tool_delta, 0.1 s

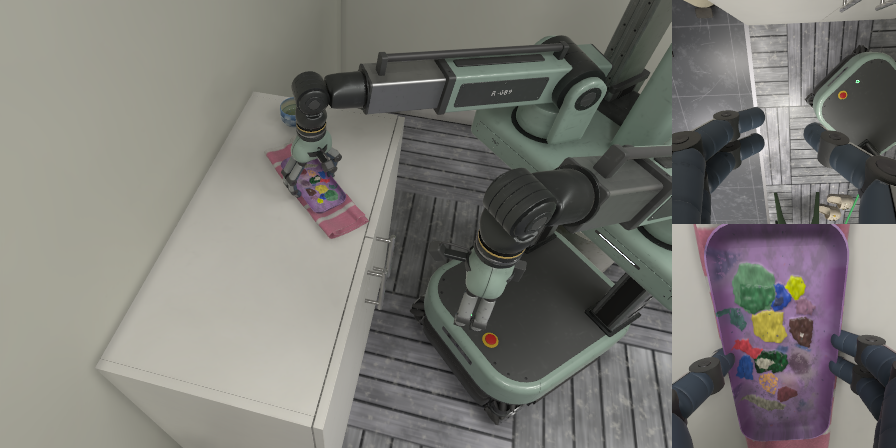R -58 809 734, -3 100 2, -85 -1 -53, 75, tips 0 -48 145, 12 44 146, -12 44 147. L 203 665 349, 0 100 0, 34 0 94, 30, tips 0 24 146, 12 -23 147, -12 -23 146. Camera 835, -1 80 60, 100 1 0

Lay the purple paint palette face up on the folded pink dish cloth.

R501500504500500500485t500531494i500472495m500473496 L500500500500500500501t500500500i500500500m500500500
